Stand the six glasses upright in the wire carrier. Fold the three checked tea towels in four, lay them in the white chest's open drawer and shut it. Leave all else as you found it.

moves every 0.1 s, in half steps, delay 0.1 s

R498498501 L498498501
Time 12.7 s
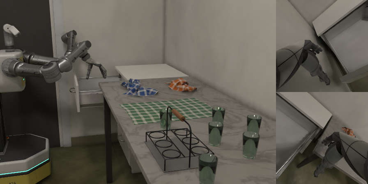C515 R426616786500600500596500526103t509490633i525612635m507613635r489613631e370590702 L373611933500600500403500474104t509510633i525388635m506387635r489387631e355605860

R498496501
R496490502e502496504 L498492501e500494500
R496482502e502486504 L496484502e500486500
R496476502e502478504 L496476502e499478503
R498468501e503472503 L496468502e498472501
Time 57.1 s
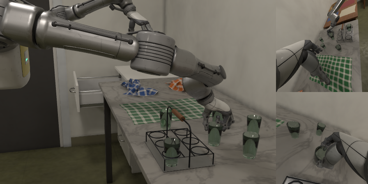C515 R576608526497597526600500509048t513518634i525581635m506582636r489544564e509525441 L502536622500600500419500558104t509510633i525388635m506387635r489387631e400509648

R496496495t501518497
Rt501518497r500501498
Rt501518497m500490497r500501499
Rt501518497
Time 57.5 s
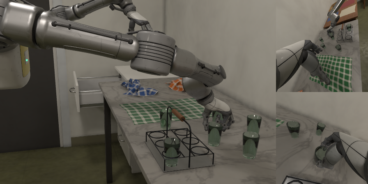C515 R576608525497597526600500509048t513518634i525581635m506582636r489545561e509525441 L502536622500600500419500558104t509510633i525388635m506387635r489387631e400509648

Rt501518497r500501500
R497494499t500518497
R497476499t500518497
R497452497t500518497
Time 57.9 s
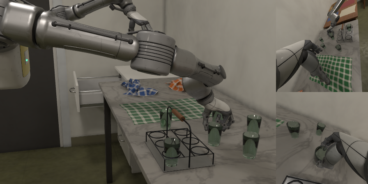C515 R576608526497597526600500509048t513518634i525581635m506582635r489547560e509525441 L502536622500600500419500558104t509510633i525388635m506387635r489387631e400509648

R494430496t500518497
R489416494500502500500t500518497
R480412494500506500500t500518497
R472414490498510501500t500518497
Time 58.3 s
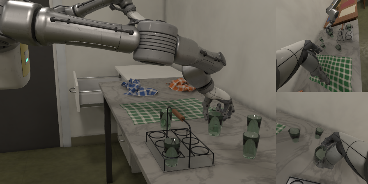C515 R575595525498596526600500508048t513517634i525581635m506582635r489547560e511517437 L503536622500600500419500558104t509510633i525388635m506387635r489387631e399509648

R469416489498510501500t500518497
R467414490500510500500t500518497
R467414488501510502500t500518497
R467418488499512503500t500518497
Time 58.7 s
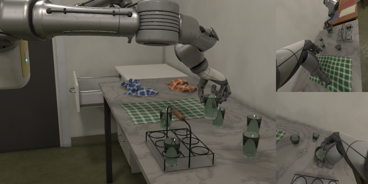C515 R569577524500597526600499501048t513517634i525581635m506582635r489547560e511504432 L502536622500600500419500558104t509510633i525388635m506387635r489387631e400509648

R459430485498516501500t500518497
R448446481500520500500t500518497
R441468475500524500500t500518497
R436486473499528503500t499518497
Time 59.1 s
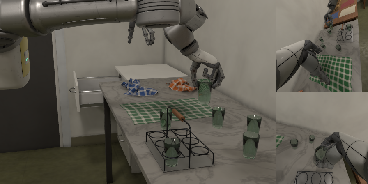C515 R561563521504596526599499489048t513517634i525581635m506582635r489547560e510494428 L502536622500600500419500558104t509510633i525388635m506387635r489387631e400509648

R433496470499530503500t499518497
R431498471498530501500t499518497
R431498471498530501500t499518497
R433498472498532501500t499518497
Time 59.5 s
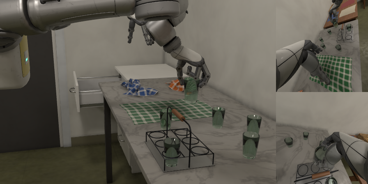C515 R548561515509596525595499468048t513517634i525581635m506582635r489547560e510490426 L502536622500600500419500558104t509510633i525388635m506387635r489387631e400509648

R433498472499532503500t499518497
R432500473499530503500t499518497
R431500471498530501500t499518497
R433500472498530501500t499518497
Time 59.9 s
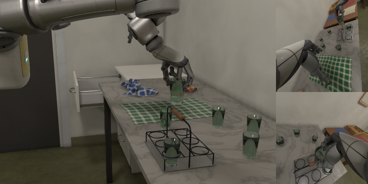C515 R534561510514596523585500448048t513517634i525581635m506582635r489547560e510489428 L502536622500600500419500558104t509510633i525388635m506387635r489387631e400509648

R441512475498532501500t499518497e504502533
R450530480499532503500t499518497e503496542
R468554488499528503500t499518497e504504549
R487576495498524501500t499518497e505524552
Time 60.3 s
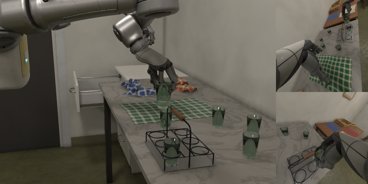C515 R524563505518596519574500432048t513517634i525581635m506582635r489547560e510489434 L502536622500600500419500558104t509510633i525388635m506387635r489387631e400509648

R501586497498518501500t499518497
R508586499498512501500t499518497
R510578498500506500500t499518497
R508568499t498518497
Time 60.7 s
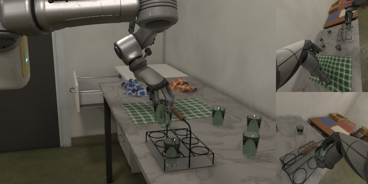C515 R522581504521597515561499421048t513517634i525581635m506582635r489547560e511497442 L503537622500600500419500558104t509510633i525388635m506387635r489387631e400510648

R504554500t498518497
R502538499t498518497
R499520498t498518497
Rt498518497
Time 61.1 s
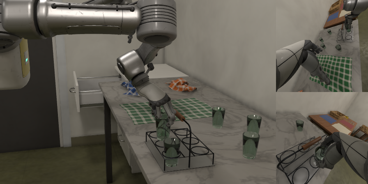C515 R524594504521597515561499421048t513517634i525581635m506582635r489547560e511505445 L502536622500600500419500558104t509510633i525388635m506387635r489387631e400510648

Rt498518497
Rt498518497
R499498498t498518497
R499502498t498518497
R498504496t498518497
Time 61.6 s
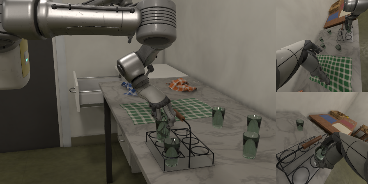C515 R524594505521597515561499421048t513517634i525581635m506582635r489547560e511506445 L502536622500600500419500558104t509510633i525388635m506387635r489387631e400510648

R498506496t498518497
R498508496t498518497
R497510499t498518497
R499510498t498518497
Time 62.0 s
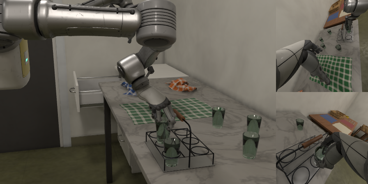C515 R524596504521597515561499421048t513517634i525581635m506582635r489547560e511507445 L502536622500600500419500558104t509510633i525388635m506387635r489387631e400510648

R498510496t498518497
R498508496t497518497
R499508498t497518497
R499508498501500502500t497518497
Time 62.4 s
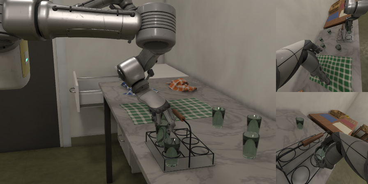C515 R524599504521597515561499421048t513517634i525581635m506582635r489547560e511509445 L502536622500600500419500558104t509510633i525388635m506387635r489387631e400510648

R497510497t497518497
R497510497t497518497
R497510499502500499500t497518497
R499508498t497518497
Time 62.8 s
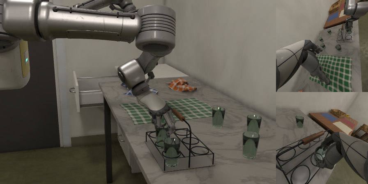C515 R524601504520597515561500421048t513517634i525581635m506582635r489547560e511510445 L502536622500600500419500558104t509510633i525388635m506387635r489387631e400510648

R498510496t497518497
R498510496t497518497
R499508498t497518497
R499508498t497518497
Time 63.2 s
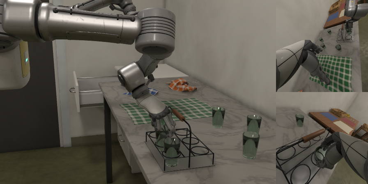C515 R524604504520597516561500421048t513517634i525581635m506582635r489547560e511512446 L502536622500600500419500558104t509510633i525388635m506387635r489387631e400510648

R498510496t497518497
R498510496t497518497
R498508496t497518497
R497508497t497518497
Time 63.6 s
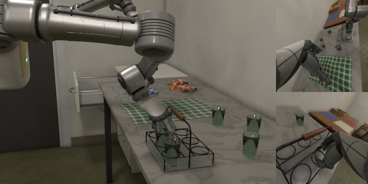C515 R524606505520597516561500421048t513517634i525581635m506582635r489547560e511514446 L502536622500600500418500558104t509510633i525388635m506387635r489387631e400510648

R497506497t496518497
R498504496t496518497m501490497
Rt496518497
R498498496t496518497
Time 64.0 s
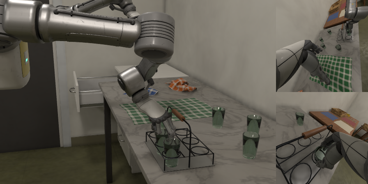C515 R524607505520597516561500421048t513517634i526581635m507582635r489547560e511515446 L502536622500600500418500558104t509510633i525388635m506387635r489387631e400510648

Rt496518497
Rt496518497
Rt496518497
Rt496518497
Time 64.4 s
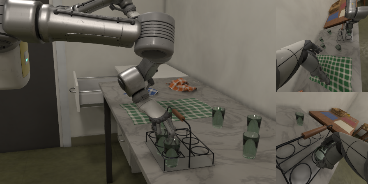C515 R524607504520597516561500421048t513517634i526580635m508582635r489547560e511514446 L502536622500600500419500558104t509510633i525388635m506387635r489387631e400510648

Rt497518497
Rt497515498i500494499m499492498
Rt499506500i500498500m500497500
Rt500499500i500501500m500501500
hold
Ri499501500m500501500
Rt500499500i500501500m500501500
Rt500498500i500503500m500503500
Rt499494500i500508500m500508500r500499503
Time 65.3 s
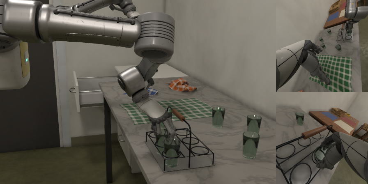C515 R524607504520597516561500421052t513515634i526582636m508583636r489547560e511514446 L502536622500600500418500558104t509510633i525388635m506387635r489387631e400510648

Rt499495500m499509500r500499505
Rt500498500m498509500r500499506
R500498496t500501500r500499506
R500484496r500499505
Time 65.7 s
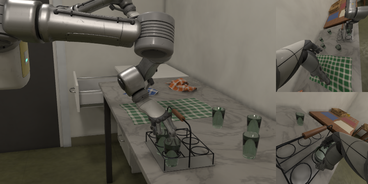C515 R524607505520597516561500421063t512510634i526590636m508590635r489546565e511514447 L502536622500600500418500558104t509510633i525388635m506387635r489387631e400510648

R498466496m499503499r500498504
R497444497m500499500
R497430497m500497500
R495426498r500500501
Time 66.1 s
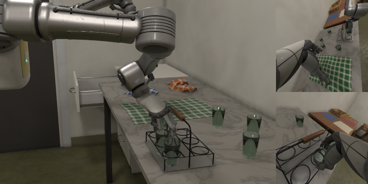C515 R524601504520597516561500421064t512511634i526590636m506594635r489544570e511510445 L503536622500600500419500558104t509510633i525388635m506387635r489387631e400510648

R494426496
R492432497
R492438497
R494450496
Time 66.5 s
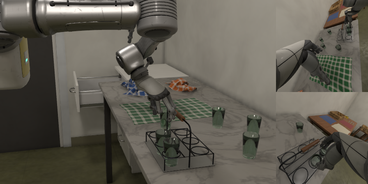C515 R523586504520597516561500421063t512511634i526590636m506591635r489544571e511500442 L502536622500600500419500558104t509510633i525388635m506387635r489387631e400510648

R496462495
R497478497
hold
hold
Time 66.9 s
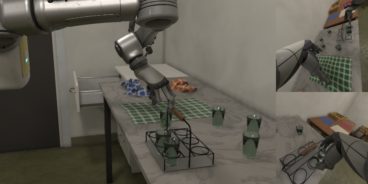C515 R522578504520597516561500421063t512511634i526590636m506591635r489544571e511494441 L502536622500600500419500558104t509510633i525388635m506387635r489387631e400510648

hold
hold
R502498521500492500500t500499500i500501500
R505496546500482500500t500498500i500502500m500501500
R509496570500474500500i500502500
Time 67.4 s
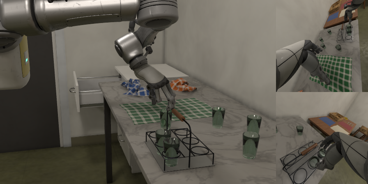C515 R522577505520597516563500422063t512511634i526590636m506591635r489544571e511494442 L502536622500600500419500558104t509510633i525388635m506387635r489387631e400510648

R511496585502468499500t500498500i500502500m500502500
R511496591502464499500t500498500i500502500m500502500
R511494591502464499500i500502500
R511494591502464499500t500498500i500502500m500502500
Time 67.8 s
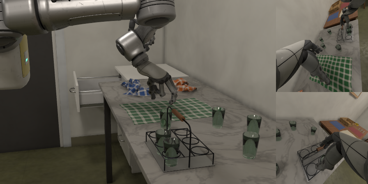C515 R524577523516597520578500438067t512509634i526593636m506593635r489544571e510494452 L502537622500600500418500558104t509510633i525388635m506387635r489387631e400510648

R512494593502464499500t500498500i500502500
R512494593502464499500t500497500i500503500m500503500
R511494591502464499500i500502500
R512504588502468499500t500497500i500502500m500503500
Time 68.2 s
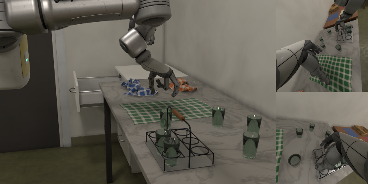C515 R527576543510597523592500460072t511507634i526595636m506595635r489544571e508494463 L502536622500600500419500558104t509510633i525388635m506387635r489387631e400510648

R514518583504472498500
R515546570504482498500
R514568553
R511580535
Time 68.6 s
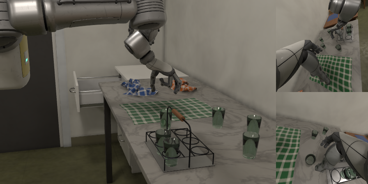C515 R530581561505597524598500478076t511504634i526597636m506598635r489544571e505499474 L502536622500600500419500558104t509510633i525388635m506387635r489387631e400509648

R506578519
R501564506
R499552498t500501500m500499500
R500542496t500502500i500499500m500498500
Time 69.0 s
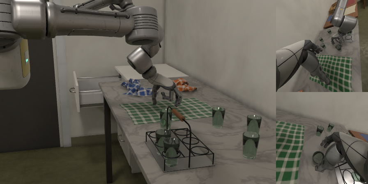C515 R531597567505597525598500479077t511504634i526597636m506598635r489544571e502511481 L503537622500600500419500558104t509510633i525388635m506387635r489387631e400509648

R497536497t500508500i500497500m500496500r500500498
R497530497t500501500i500499500m500499500r500499500
R498524496t500503500i500498500m500498500r500500499
R498516496t500498500m501500500r500500501
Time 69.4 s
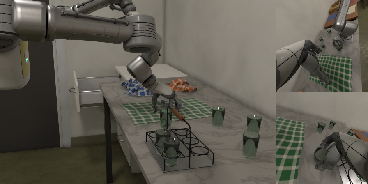C515 R531605567505597525598500479070t512509634i526595636m506595635r489543570e501516482 L502536622500600500419500558104t509510633i525388635m506387635r489387631e400509648

R498508496i500499500
hold
hold
Rt500501500i500499500m500498500
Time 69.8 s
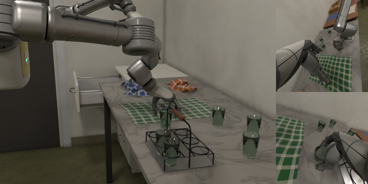C515 R531608567505597525598500479071t511507634i526594636m507595635r489543571e501518483 L502536622500600500419500558104t509510633i525388635m506387635r489387631e400510648

Rt501504500i500496500m499495500
Rt501507500i500492500m499491500
Rt502510500i500490500m500490500
Rt502510500i500489500m500489500
Rt501509500i500495500m500495500
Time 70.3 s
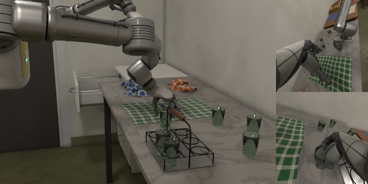C515 R531608567505597525598500479053t513516634i526585636m507585635r489543571e501518483 L502536622500600500419500558104t509510633i525388635m506387635r489387631e400510648

Rt500499500i500499500m500499500
Rt500505499i499498499m500497499r500500499
Rt501512498i499494499m500494498r500500497
Rt501518497i499492499m500492498
Rt501517497m500492498r500500497
Rt501518497i499490499m500490498r500500497
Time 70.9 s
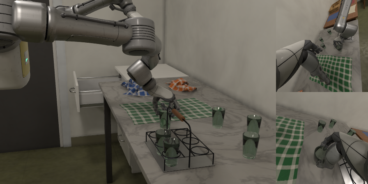C515 R531608567505597525598500479049t513517634i525582635m507583635r489543569e501518483 L502536622500600500419500558104t509510633i525388635m506387635r489387631e400510648

Rt501517497r500500497
Rt501517497r500500497
Rt501517497r500501497
R499494498t501518497r500501497
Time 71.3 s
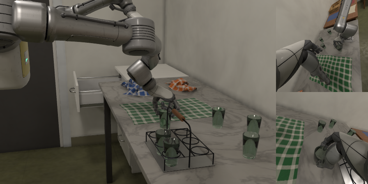C515 R531608567505597525598500479048t513518634i526582636m507582635r489544565e501518483 L502536622500600500419500558104t509510633i525388635m506387635r489387631e400509648

R497476497t501518497r500501497
R496456495500502500500t501518497
R488446488500510500500t501518497r500501498
R480448478500518500500t501518497
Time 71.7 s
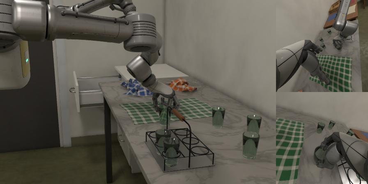C515 R531604567506597525598500478048t513518634i526582636m507582635r489545562e501515482 L503536622500600500419500558104t509510633i525388635m506387635r489387631e400509648

R470462472500524500500t501518497r500502499
R463476466498528501500t501518497
R461484465498532501500t501518497
R463484464500532500500t501518497
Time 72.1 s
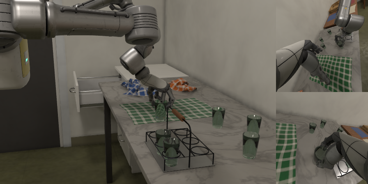C515 R526596562510597524593500463048t513518634i526582636m507582635r489547560e502510481 L502536622500600500419500558104t509510633i525388635m506387635r489387631e400510648

R461484465500532500500t501518497
R463486464498532501500t501518497e497512503
R463486464498532501500t501518497e496514506
R464486461498530501500t500518497e499506503
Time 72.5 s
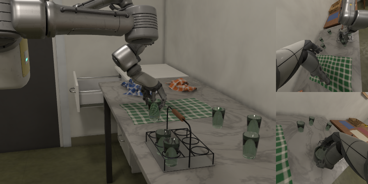C515 R518593554516597521580500440048t513518634i526582636m507582635r489547560e502509481 L502536622500600500419500558104t509510633i525388635m506387635r489387631e400509648

R474488450498528501500t500518497
R487492436498526501500t500518497
R505494421500520500500t500518497
R516498412500514500500t500518497
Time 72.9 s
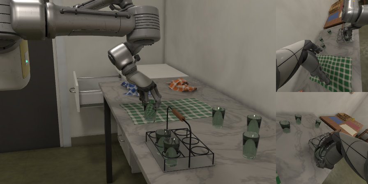C515 R514591543519597517567500426048t513518634i526581636m507582635r489547560e504509478 L502536622500600500418500558104t509510633i525388635m506387635r489387631e400510648

R520502415498510501500t500518497
R518506427498510501500t500518497
R512514451t500518497
R505520472t500518497
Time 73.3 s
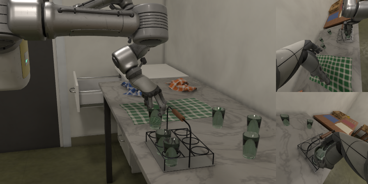C515 R518592526521597516561500421048t513518634i526581636m507582635r489547560e508508465 L503536622500600500419500558104t509510633i525388635m506387635r489387631e400510648

R501514487t500518497
R499504494t500518497
R498498496500502500500t500518497
Rt500518497
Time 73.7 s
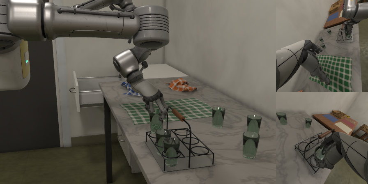C515 R519595524521597515561500421048t513518634i526581636m507582635r489547560e509510463 L502536622500600500418500558104t509510633i525388635m506387635r489387631e400510648

Rt500518497
R499500498t500518497
R499504498t500518497
R499508498t500518497
R498508496t500518497
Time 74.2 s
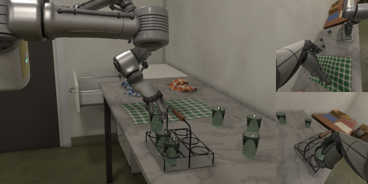C515 R519595524521597515560500420048t513518634i526581636m507582635r489547560e509510463 L502536622500600500419500558104t509510633i525388635m506387635r489387631e400510648

R498508496t500518497
R499508498t500518497
R499510498t500518497
R498510496t500518497
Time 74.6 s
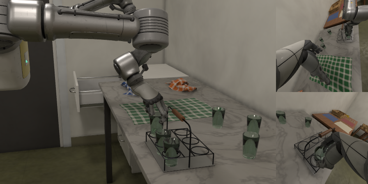C515 R519597524521597515560500420048t513518634i526581636m507582635r489547560e508512463 L502536622500600500419500558104t509510633i525388635m506387635r489387631e400510648

R498510496t500518497
R499510498t500518497
R497510499t500518497
R497508497t500518497
